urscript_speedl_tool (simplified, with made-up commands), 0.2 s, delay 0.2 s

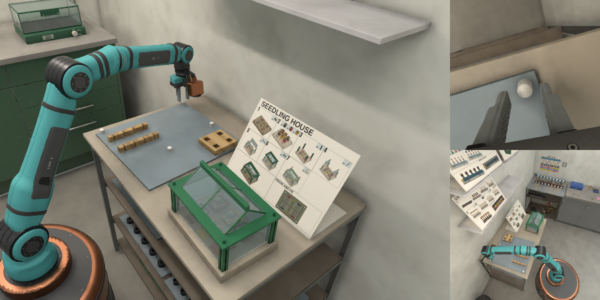R -167 818 1514, 0 100 0, 81 0 58, 36. Base. Camera 865, 2 60 80, 100 -4 0

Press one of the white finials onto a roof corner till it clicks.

speedl(in_tool([0.000, -0.001, 0.025, 0.00, 0.00, 0.00]), a=5)
rq_move(172)
set_base([0.000, 0.000, 0.00])
